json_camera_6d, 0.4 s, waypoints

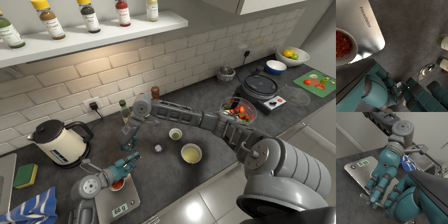R -167 161 656, 0 64 76, -74 51 -44, 3, tips 16 36 125, 24 54 126, 7 54 126, -10 41 59. L -144 193 646, 73 -54 41, 8 -53 -84, 0, tips 15 -40 125, 23 -54 125, 7 -53 126, -10 -41 58. Base. Head -63 50. Camera 733, 0 -64 -77
{"right": {"position": [-0.167, 0.161, 0.656], "rotation": [0.672, 0.568, -0.475, -0.741, 0.512, -0.435], "gripper": 0.003, "thumb": [0.016, 0.036, 0.125], "index": [0.024, 0.054, 0.126], "middle": [0.007, 0.054, 0.126], "ring": [-0.010, 0.041, 0.059]}, "left": {"position": [-0.144, 0.193, 0.646], "rotation": [-0.674, -0.653, 0.345, 0.084, -0.533, -0.842], "gripper": 0.000, "thumb": [0.015, -0.040, 0.125], "index": [0.023, -0.054, 0.125], "middle": [0.007, -0.053, 0.126], "ring": [-0.010, -0.041, 0.058]}, "base": [0.000, 0.000, 0.000], "head": [-1.105, 0.877]}

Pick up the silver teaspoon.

{"right": {"position": [-0.167, 0.160, 0.656], "rotation": [0.662, 0.579, -0.476, -0.750, 0.508, -0.424], "gripper": 0.010, "thumb": [0.016, 0.032, 0.125], "index": [0.024, 0.059, 0.126], "middle": [0.006, 0.059, 0.126], "ring": [-0.010, 0.041, 0.060]}, "left": {"position": [-0.144, 0.193, 0.646], "rotation": [-0.676, -0.651, 0.346, 0.086, -0.535, -0.840], "gripper": 0.000, "thumb": [0.016, -0.051, 0.121], "index": [0.023, -0.051, 0.124], "middle": [0.006, -0.046, 0.123], "ring": [-0.010, -0.042, 0.056]}, "base": [0.000, 0.000, 0.000], "head": [-1.105, 0.877]}
